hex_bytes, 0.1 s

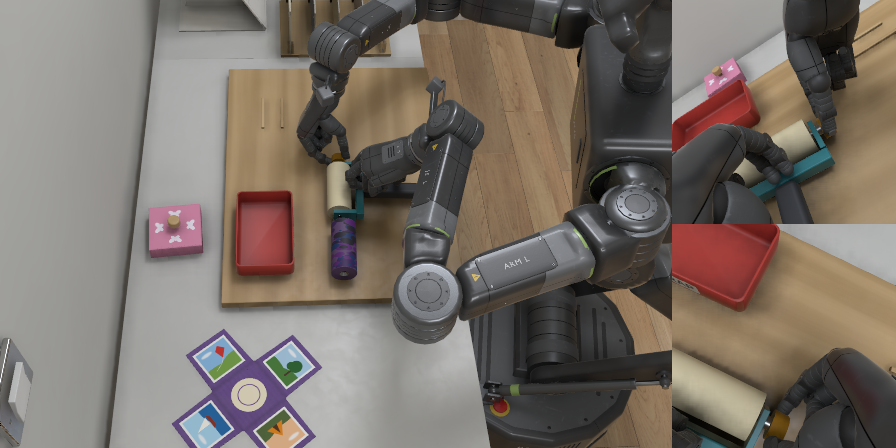R 47 1111 935, 53 82 -24, -84 54 -1, 9, tips 14 31 124, 15 65 125, 7 45 63, -10 43 56, -22 42 51. L 122 1094 868, 0 99 16, 100 -1 4, 50, tips 15 -15 124, 24 -80 125, 6 -80 125, -10 -40 66, -21 -40 59. Camera 1160, 3 82 57, 100 -4 0

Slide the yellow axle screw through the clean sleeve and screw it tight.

800800800800800800FFF7DA71A8737D98E68738008008008008008008008008008008008008008008006947FD80D80C800800800800800800800800800800800800
